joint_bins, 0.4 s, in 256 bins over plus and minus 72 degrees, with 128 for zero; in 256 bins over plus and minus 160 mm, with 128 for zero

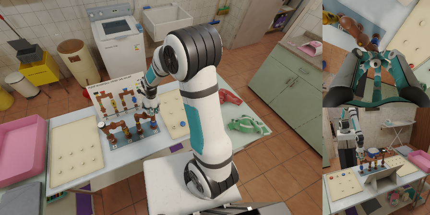R joints -16 29 117 0 34 121, 504 128 235, -1 0 -100, -25 -97 0, 21, tips 0 -19 146, 16 -5 145, 11 13 145, -7 17 145, -21 -2 146. Torso joints 863. Base. Camera 12 173 978, 56 -12 -82, -20 -98 0

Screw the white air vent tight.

128 128 128 128 128 84 9 129 129 128 131 122 131 132 130 131 127 128 128 128 128 128 128 128 128 128
